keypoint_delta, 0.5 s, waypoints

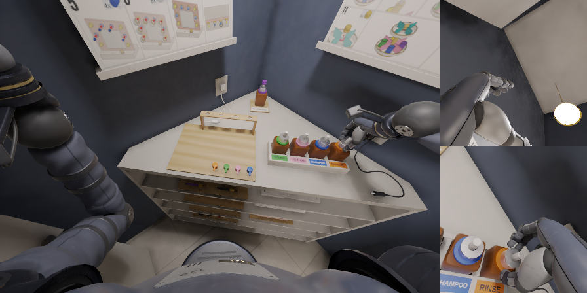R 439 405 338, 0 100 -1, 40 1 91, 37, tips 15 21 124, 24 73 125, 6 73 125, -10 40 65, -21 39 59. L -232 -41 208, 62 -70 35, 67 71 24, 96, tips 15 12 123, 21 -106 124, 4 -106 125, -13 -107 122, -28 -104 102. Camera 1395, 0 78 62, 100 0 0

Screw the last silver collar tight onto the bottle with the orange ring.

R503499500523501507473500496t500503500i500492500m500497500r500500500l500500501 L500500501499501499499501499
